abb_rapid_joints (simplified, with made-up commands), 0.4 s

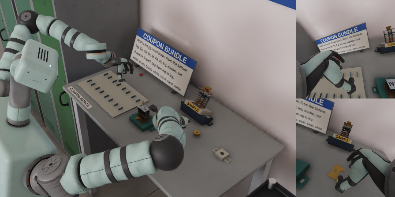R joints 123 68 -113 108 -129 41 -85, 630 -140 33, 7 42 -91, 99 -17 0, 34, tips 12 7 92, 13 71 93, 5 36 62. L joints 143 67 -112 114 -123 70 -83, 594 125 147, 18 -33 -93, -88 -47 0, 35, tips 12 -7 94, 13 -72 95, 6 -37 62. Torso joints 120. Base. Camera -45 -854 937, 48 63 -61, 80 -60 0
T_ROB_R: MoveAbsJ [123.3,68.4,-112.6,107.7,-129.4,40.6,-85.2], v10, fine, tool0;
T_ROB_R: g_MoveTo 33.7;
T_ROB_R: Set_thumb [12.4,7.2,92.2];
T_ROB_R: Set_index [12.6,70.8,93.4];
T_ROB_R: Set_middle [5.4,36.2,62.1];
T_ROB_L: MoveAbsJ [143.4,66.7,-112.5,113.6,-122.8,70.1,-82.5], v10, fine, tool0;
T_ROB_L: g_MoveTo 35.1;
T_ROB_L: Set_thumb [12.4,-6.6,93.5];
T_ROB_L: Set_index [12.9,-72.0,94.5];
T_ROB_L: Set_middle [5.7,-36.5,61.8];
Set_torso [120.5];
Set_base [0.0,0.0,0.0];

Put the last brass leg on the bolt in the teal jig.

T_ROB_R: MoveAbsJ [123.1,68.3,-112.6,107.6,-129.6,40.5,-85.0], v10, fine, tool0;
T_ROB_R: g_MoveTo 34.0;
T_ROB_R: Set_thumb [12.3,6.9,92.2];
T_ROB_R: Set_index [13.1,70.8,93.7];
T_ROB_R: Set_middle [5.4,36.2,62.6];
T_ROB_L: MoveAbsJ [148.5,79.6,-119.2,118.3,-125.2,76.2,-84.3], v300, fine, tool0;
T_ROB_L: g_MoveTo 35.6;
T_ROB_L: Set_thumb [12.5,-6.5,93.5];
T_ROB_L: Set_index [12.9,-71.8,94.5];
T_ROB_L: Set_middle [5.7,-36.6,61.9];
Set_base [0.0,0.1,0.0];
